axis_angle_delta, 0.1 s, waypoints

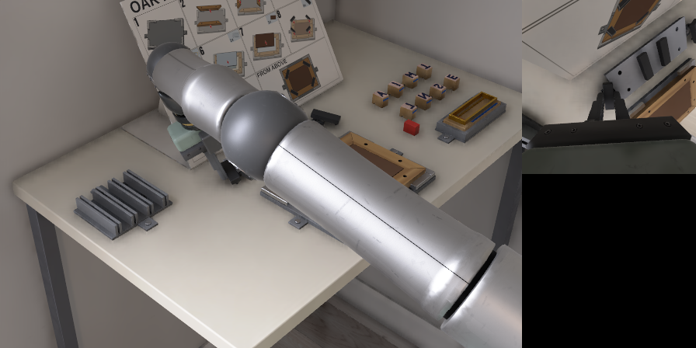R 692 -179 872, -16 -34 -93, -41 -83 38, 17. Camera -93 570 1665, 55 -58 -60, -72 -69 0

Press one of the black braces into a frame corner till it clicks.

position: 0.0 0.0 1.0; gripper: 0.0
